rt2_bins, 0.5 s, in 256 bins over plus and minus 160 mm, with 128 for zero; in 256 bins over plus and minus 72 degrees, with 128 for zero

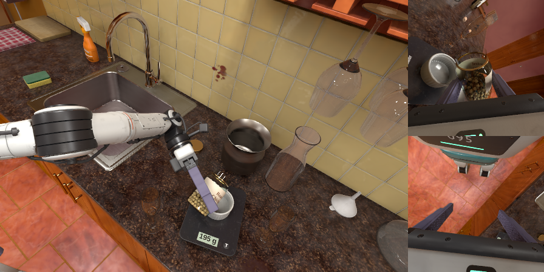R 301 54 304, 0 0 -100, 0 100 0, 128. L 626 326 119, 59 -72 -38, -3 -49 87, 70. Camera 565 48 677, 3 69 -73, 99 9 12

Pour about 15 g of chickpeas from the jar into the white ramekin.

0 128 128 128 128 128 128 0 128 124 127 126 129 128 124
